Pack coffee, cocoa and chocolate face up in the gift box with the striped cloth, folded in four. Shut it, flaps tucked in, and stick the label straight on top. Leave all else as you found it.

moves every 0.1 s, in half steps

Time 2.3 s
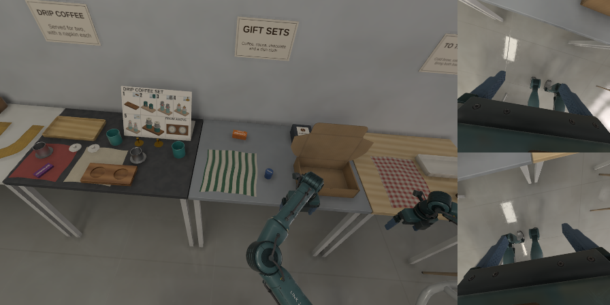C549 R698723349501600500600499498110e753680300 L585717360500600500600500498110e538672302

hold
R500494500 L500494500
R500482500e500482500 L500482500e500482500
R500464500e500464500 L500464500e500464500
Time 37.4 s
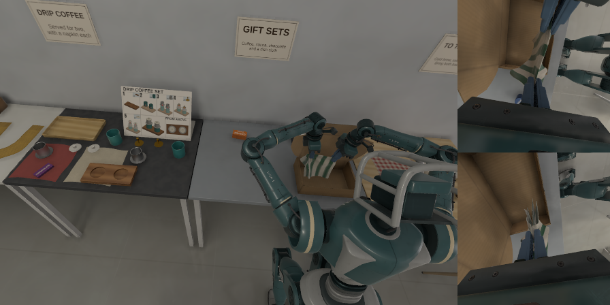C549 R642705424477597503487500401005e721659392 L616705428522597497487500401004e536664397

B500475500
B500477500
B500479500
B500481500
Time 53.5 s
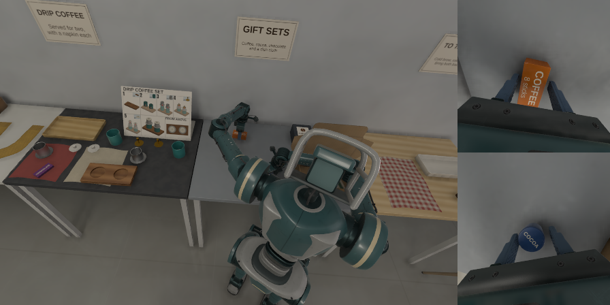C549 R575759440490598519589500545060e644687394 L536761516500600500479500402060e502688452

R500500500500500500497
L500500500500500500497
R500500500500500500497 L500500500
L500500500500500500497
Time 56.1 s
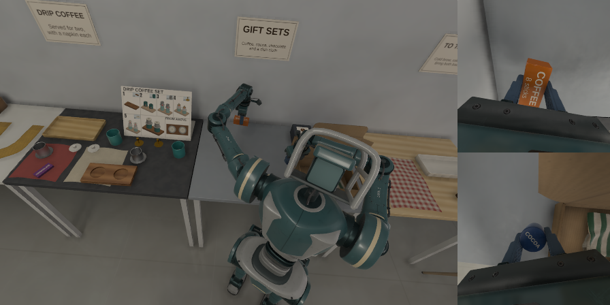C549 R603733444496598520598500521043e662673388 L537730516500600500479500402041e500678450

R603500517500528500500
R603502517500528500500
R598514516500530500500
R589526514500530500500
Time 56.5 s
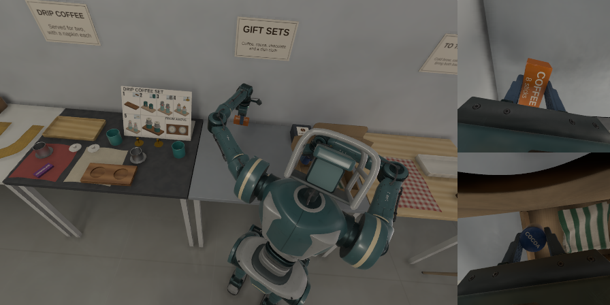C549 R625735448500598521600500499043e673674381 L537730516500600500479500402041e500677450

R566548511499518498500
R538566506
R514570503
R503566501e499530503
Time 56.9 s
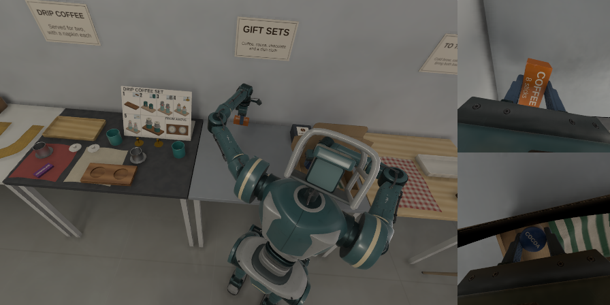C549 R632749449501598520600500494043e677680379 L537730516500600500479500402041e500677450

R500552500e495522506
R500536500e498514501
R500530500
R500526500 L500498500
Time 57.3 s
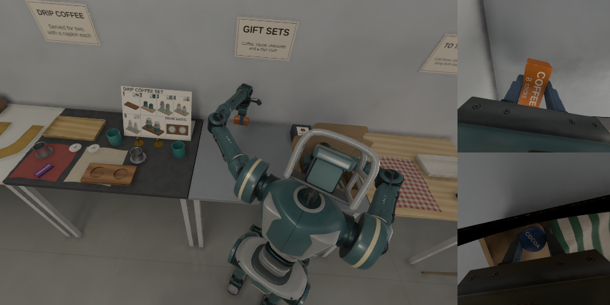C549 R632757449502598520600500494043e676685380 L536730516500600500479500402041e500678450

R498516501
hold
hold
hold
R499498498500500500516
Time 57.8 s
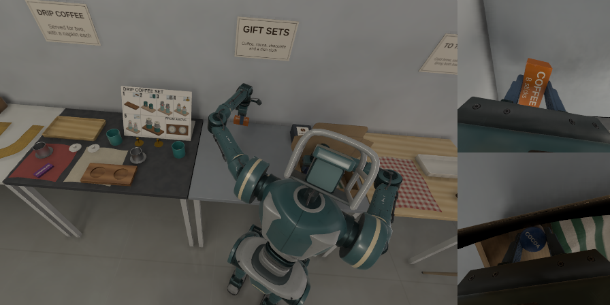C549 R632759449502598520600500494043e676686381 L536730516500600500479500402041e500678450

hold
hold
hold
hold
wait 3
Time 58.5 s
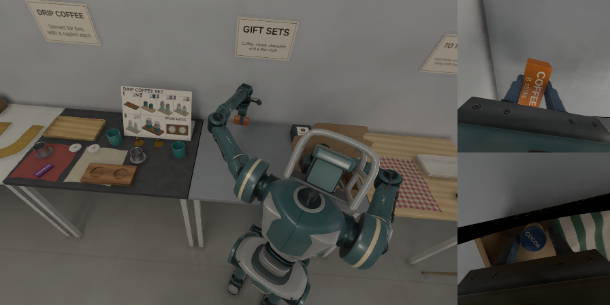C549 R632758449502598521600500494059e676686381 L536730516500600500479500402041e500678450

R500470500 L520500476500490500500
R502438499 L541500450500476500500
R507412495 L556498433500468500500
R511404488 L566498423500462500500e483492490
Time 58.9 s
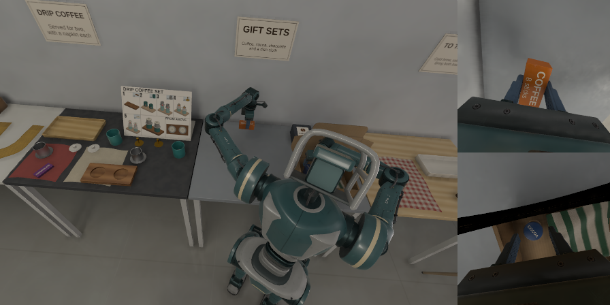C549 R633744448502598521600500494059e677680379 L546730505500600500497500400041e497678449

R531414464 L572500414500460500500e492492496
R553438439 L572500414499458498500e500496500
R566468426 L571500415497458499500e507494503
R571486420 L572500414497458499500e517490508
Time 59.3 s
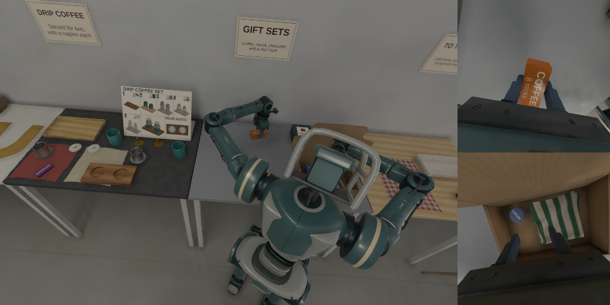C549 R644732435502598521600500494059e688671367 L562730486500600500529500404041e496676448

R573494416 L571500413500458500500
R571496415 L567500413500458500500
R572498417 L563500411499458498500
R570498421 L562500409499458498500
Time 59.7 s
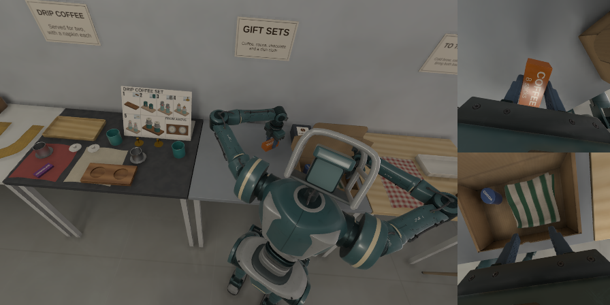C549 R660731416501598521600500494059e701672346 L577730466500600501557501418041e502675451

R557496434 L559500406499458498500e543482514
R542496455 L558502407497458499500e553476514
R520500476 L565502414497458499500
R507502493 L575502422500456500500
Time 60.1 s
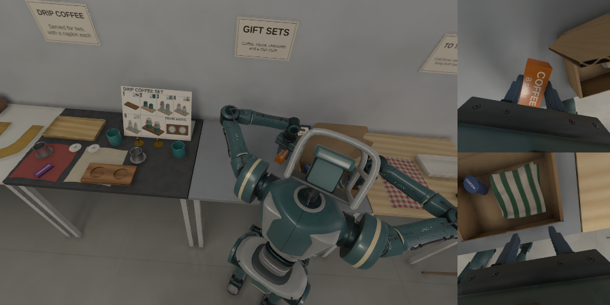C549 R668730408501598521600500494059e705673332 L591730447500600500580500440041e514670454

L587504436500456500500
L595506447499458498500
L602506457499458498500e613486498
L602506464499458498500
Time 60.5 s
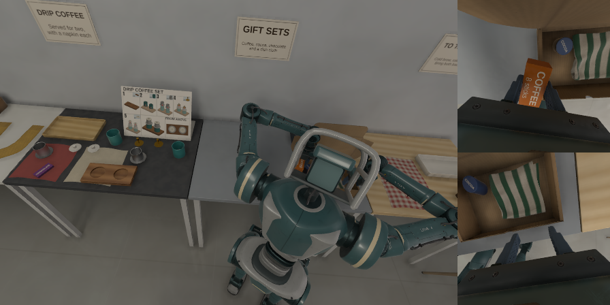C549 R668731408502598520600500494059e705673332 L612732435499600500595501468041e538667456

L598514467501454497500
L591528470502456499500
L567550478500472500500
L543570488e549532491
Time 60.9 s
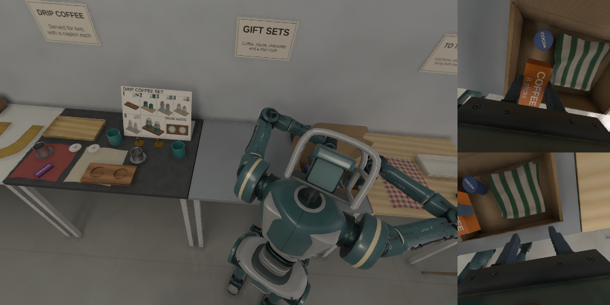C549 R668731408502598520600500494059e705673332 L630740429499600500600501494041e559670453

L518578498
L506576501501500497500
L499560503
L498544501
